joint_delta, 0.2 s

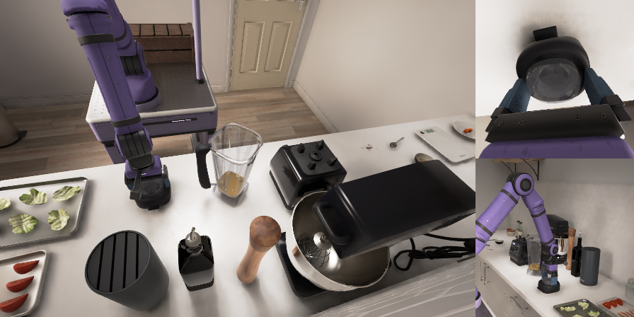R joints 1 34 6 121 -9 25 13, 739 -31 970, 0 0 -100, 0 -100 0, 94. Camera 1188 87 1580, -61 24 -75, 27 96 9

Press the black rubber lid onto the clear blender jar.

R499500500501500499500500
